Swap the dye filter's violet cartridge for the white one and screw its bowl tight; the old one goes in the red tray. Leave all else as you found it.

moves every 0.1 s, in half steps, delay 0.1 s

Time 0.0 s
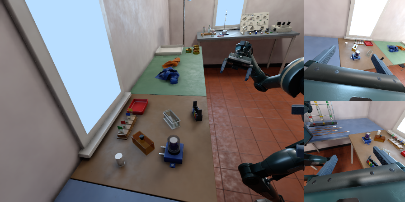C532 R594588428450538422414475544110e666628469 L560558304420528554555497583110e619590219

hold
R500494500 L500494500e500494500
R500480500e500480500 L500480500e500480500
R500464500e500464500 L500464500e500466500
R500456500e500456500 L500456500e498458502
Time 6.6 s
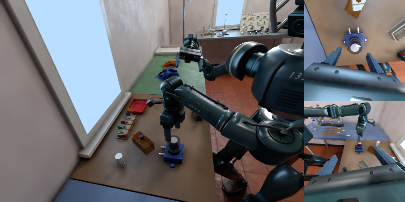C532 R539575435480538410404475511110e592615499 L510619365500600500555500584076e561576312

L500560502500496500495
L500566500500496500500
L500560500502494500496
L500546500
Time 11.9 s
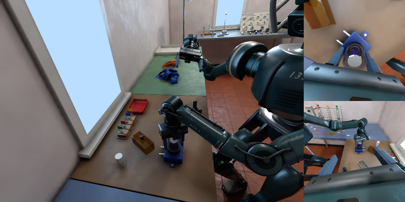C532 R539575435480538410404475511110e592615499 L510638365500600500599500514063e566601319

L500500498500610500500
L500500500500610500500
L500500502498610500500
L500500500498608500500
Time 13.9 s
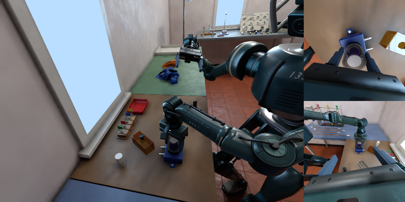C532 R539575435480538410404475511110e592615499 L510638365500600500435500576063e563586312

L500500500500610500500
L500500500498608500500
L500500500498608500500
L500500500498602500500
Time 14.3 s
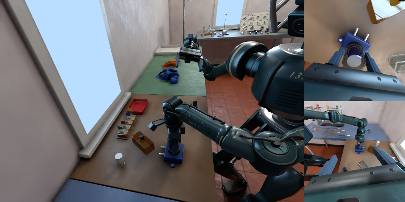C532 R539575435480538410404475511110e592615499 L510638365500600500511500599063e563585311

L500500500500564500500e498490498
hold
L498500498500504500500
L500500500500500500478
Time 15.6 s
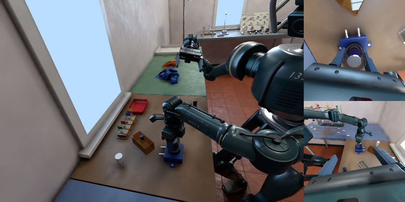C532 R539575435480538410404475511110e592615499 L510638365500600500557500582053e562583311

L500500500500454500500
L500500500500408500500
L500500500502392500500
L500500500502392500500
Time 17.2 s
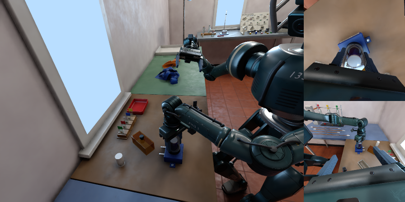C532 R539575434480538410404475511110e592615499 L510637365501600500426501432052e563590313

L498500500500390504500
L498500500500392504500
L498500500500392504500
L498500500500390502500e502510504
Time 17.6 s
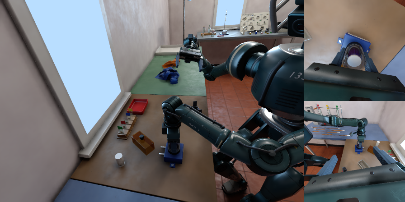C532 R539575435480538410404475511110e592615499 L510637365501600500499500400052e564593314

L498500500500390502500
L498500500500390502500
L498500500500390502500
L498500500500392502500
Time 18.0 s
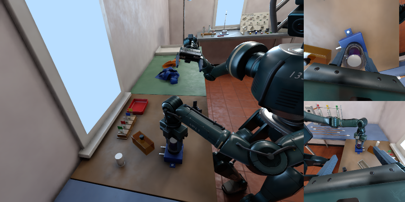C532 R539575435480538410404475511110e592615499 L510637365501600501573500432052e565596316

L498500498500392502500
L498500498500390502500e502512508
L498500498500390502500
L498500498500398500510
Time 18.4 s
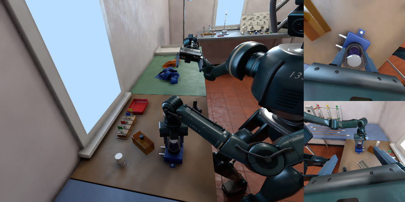C532 R539575435480538410404475511110e592615499 L510637365501600501600499507052e566600318

L498500498500436500500
L500502502500478502500
hold
L502500500500508500500
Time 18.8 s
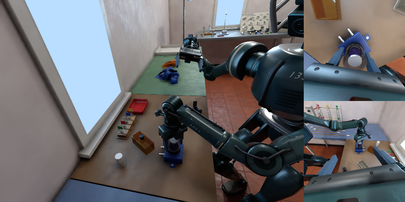C532 R539575435480538410404475511110e592615499 L510637365500600500589500545062e566602320

L500500500500546500500
L500500500498588500500
L500500500498606500500e492478486
L500500500500610500500
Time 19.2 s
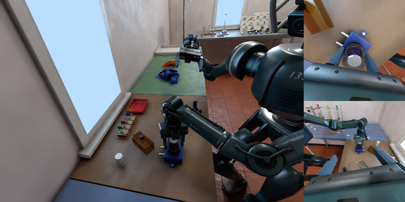C532 R539575435480538410404475511110e592615499 L510637365500600500600500502062e566601319

L500500498500610500500
L500498500498610500500
L500498500498608500500
L500500500500608498500
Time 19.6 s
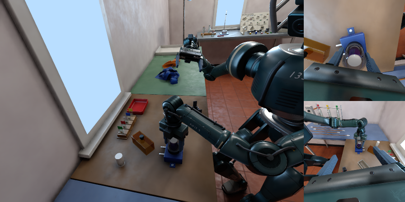C532 R539575435480538410404475511110e592615499 L510637365500600500569500428062e565597316

L500500500500610498500e496480490
L500500500500610500500
L500500500498608500500
L500500500498608500500
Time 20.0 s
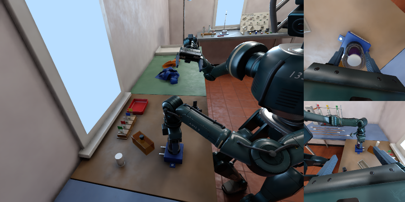C532 R539575435480538410404475511110e592615499 L510637365500600500494500400062e564593314

L500500500500610500500
L500500500500610500500
L500500500498610500500e496484496
L500500500498610500500
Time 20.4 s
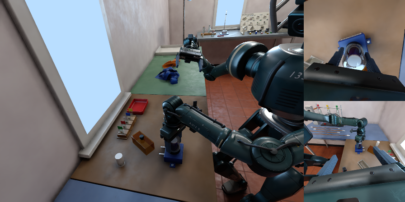C532 R539575435480538410404475511110e592615499 L510637365500600500422500437062e564591313

L500500500500608500500
L500500500500610500500
L500500500498610500500
L500500500498608500500e496482498
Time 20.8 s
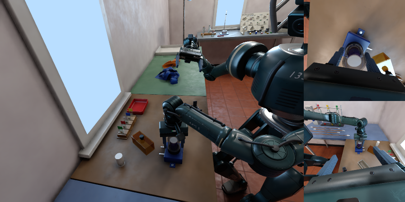C532 R539575435480538410404475511110e592615499 L510637365500600500401500515062e563588312

L500500502500608500500
L500500500500610500500
L500500500498610500500
L498498500498608500500
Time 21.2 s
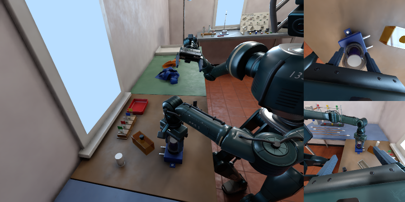C532 R539575435480538410404475511110e592615499 L510637365500600500444500583062e563586311

L500500500500608500500
L500500500500610500500
L500500500498610500500e498490500
L500500500498602500500
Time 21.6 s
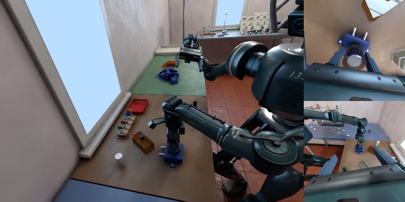C532 R539575435480538410404475511110e592615499 L510637365500600500523500597062e563585311

L500500500500564500500
hold
L500500500
L500500500500500500478
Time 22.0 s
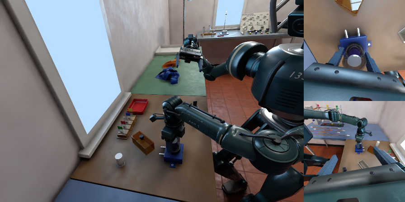C532 R539575435480538410404475511110e592615499 L510637365500600500558500581062e562583311

hold
hold
hold
hold
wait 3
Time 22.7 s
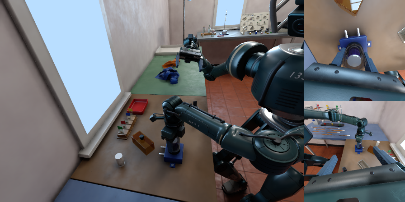C532 R539575435480538410404475511110e592615499 L510637365500600500558500581052e562583311

hold
hold
L500500500500454500500
L500500500500408500500e498500504
L500500500500392500500
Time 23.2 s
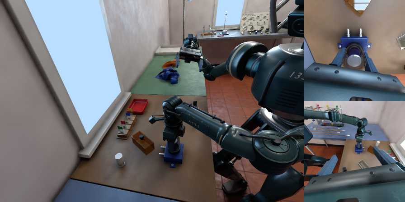C532 R539575435480538410404475511110e592615499 L510637365500600500537500593052e562584311

L500500500502390500500
L500500500502390500500
L500500500502392500500
L500500502502390502500e500504500
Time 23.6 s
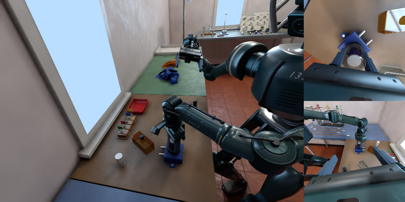C532 R539575435480538410404475511110e592615499 L510637365500600499457501590052e563585312

L500500502502390502500
L500500502502390502500
L498500502502390502500
L498500502502390502500
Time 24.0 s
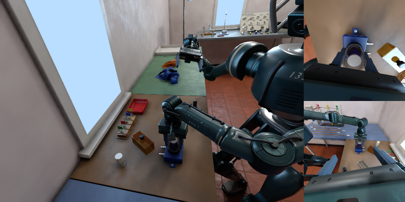C532 R539575435480538410404475511110e592615499 L510637365501600499404501529052e563587312

L498500502502392504500
L498500502502392504500e502508498
L498500502502390504500
L498500502500390504500
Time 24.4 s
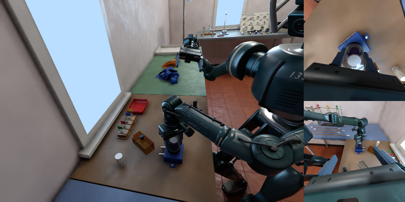C532 R539575435480538410404475511110e592615499 L510637365501600500414501450052e563589313

L498500502500390504500
L498500500500390504500
L498500500500390504500e502510500
L498500500500392504500
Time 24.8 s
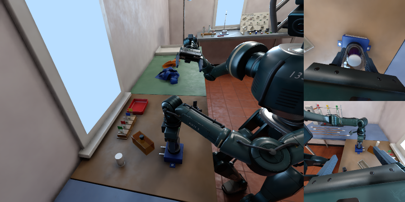C532 R539575435480538410404475511110e592615499 L510637365501600500479500402052e564592314

L496500500500390502500
L498500500500390502500
L498500500500390502500
L498500500500390502500e502512506
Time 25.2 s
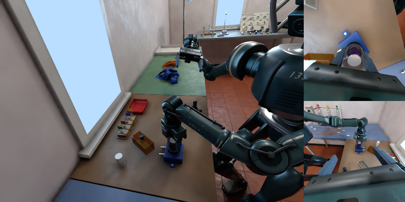C532 R539575435480538410404475511110e592615499 L510637365501600501558500418052e564595315

L498500500498390502500
L498500498498392502500
L498500498500392502500
L498500498500390502500
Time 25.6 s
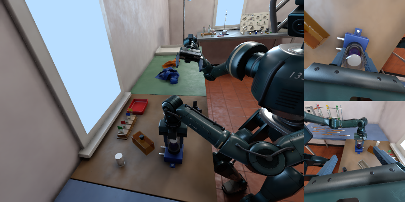C532 R539575435480538410404475511110e592615499 L510637365501600501599499487052e565598317

L498500498500398502511e504514510
L498502498500436500500
hold
L502500502
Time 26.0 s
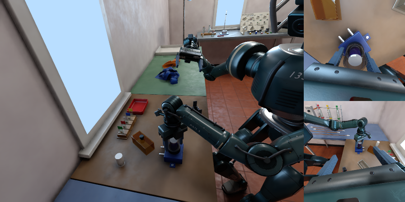C532 R539575435480538410404475511110e592615499 L510637365501600501589499545063e566601319

L502500502498508502500
L500500500498546502500
L500500500500588500500
L500500500500606498500
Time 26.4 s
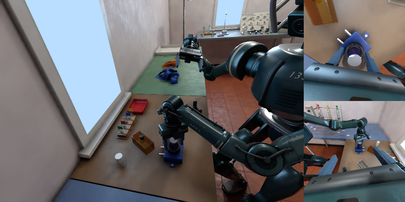C532 R539575435480538410404475511110e592615499 L510637365500600500597500523063e566601319

L500500500500608500500e492478486
L500500500500608500500
L500498500498610500500
L500500500498610500500
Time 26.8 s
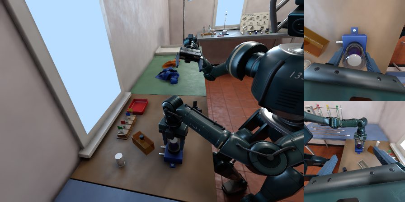C532 R539575435480538410404475511110e592615499 L510637365500600500583500444063e565597316

L500500500500608500500
L500500500500608498500
L500500500498610498500e496480492
L500500500498610500500
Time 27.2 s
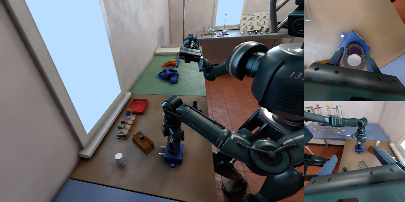C532 R539575435480538410404475511110e592615499 L510637365500600500515500401063e564594315

L500500500500608500500
L500498500500610500500
L500500500500610500500
L500500500498608500500
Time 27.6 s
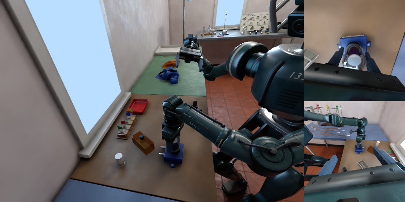C532 R539575435480538410404475511110e592615499 L510637365500600500437500422063e563591313

L500500500498608500500e496482496
L500500500498610500500
L500500500500610500500
L500500502500610498500
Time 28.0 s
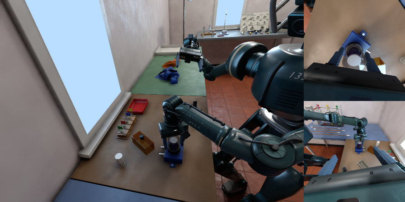C532 R539575435480538410404475511110e592615499 L510637365499600500400499494063e563588312

L500500500498608500500
L500500500498608500500
L500498500500610500500e498486496
L500498500500610500500
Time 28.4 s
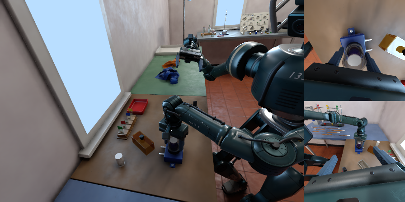C532 R539575435480538410404475511110e592615499 L510637365500600500428500569063e563586312

L500500500498608500500
L500502500498608500500
L500500500500610500500
L500500500500610500500
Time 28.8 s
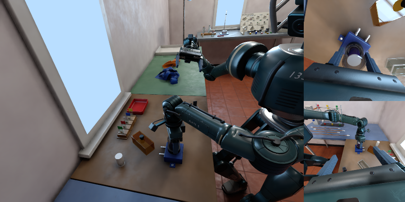C532 R539575435480538410404475511110e592615499 L510637365500600500502500600063e562584311

L500500500500602500500e498488498
L500500500500564500500
hold
hold
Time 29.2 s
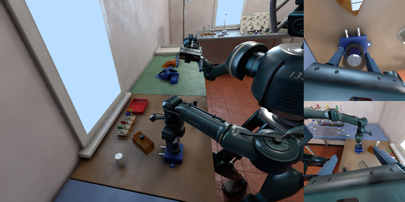C532 R539575435480538410404475511110e592615499 L510637365500600500558500582063e562583311

L500500500500500500478
hold
hold
hold
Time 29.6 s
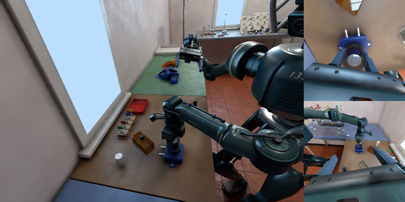C532 R539575435480538410404475511110e592615499 L510637365500600500558500582053e562583311

hold
hold
L500498500500456500500
L500498500500412500500
L500498500500398500500
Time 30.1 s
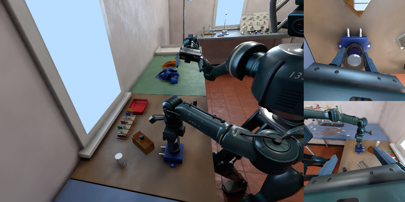C532 R539575435480538410404475511110e592615499 L510637365500600500538500593053e562583311

L500498500502398500500
L500498500502396500500e500502500
L500496500502396500500
L500496500502396500500
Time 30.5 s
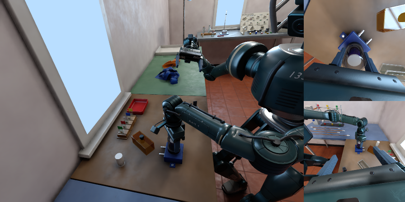C532 R539575435480538410404475511110e592615499 L510637365500600499462500592053e562584311

L500496502502398500500
L498496502502398502500
L498496502502396502500e502502498
L498496500502396502500
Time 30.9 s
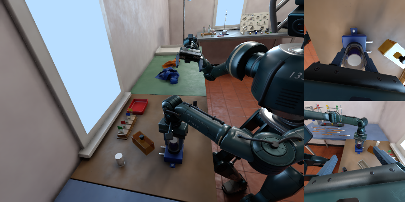C532 R539575435480538410404475511110e592615499 L510637365501600499408501539053e563586312

L498494500502404502500
L500496500502440502500
hold
L500502500500496500500
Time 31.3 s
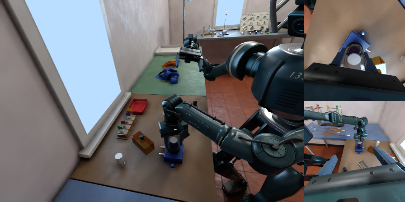C532 R539575435480538410404475511110e592615499 L510636365500600500401500485053e563587312

hold
hold
L500492500500504500500
L502482500500508500500
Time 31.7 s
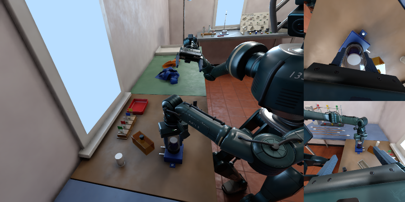C532 R539575435480538410404475511110e592615499 L510636365500600500401500484053e563587312

L502464500500514500500
L500448500500518500500
L500438500498522500500
L502436498498526500500
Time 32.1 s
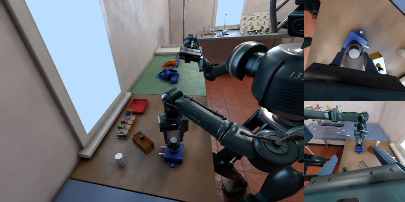C532 R539575435480538410404475511110e592615499 L510627365500600500400500495053e562584312

L502444492494530502500
L502460486492530504500
L502476480488532506500
L502486474486532508500
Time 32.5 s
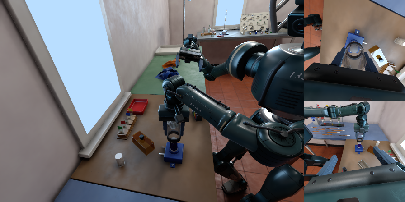C532 R539575435480538410404475511110e592615499 L510616363497600496402498518053e562577312

L502492474484532510500
L502494474484532510500
L502492474484532508500
R500502498500500500460 L502492474484534508500e506482474
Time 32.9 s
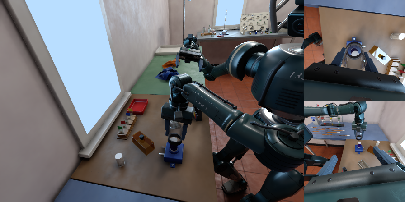C532 R539575435480538410404475511110e592615499 L511615357488598486409495542053e562575307

R496506492502500498460 L502492476484534508500
R492514480502502498460 L502492476486532508500
R482528460504504496500 L502492474486532510500
R475542442508506492500 L502492476484532510500
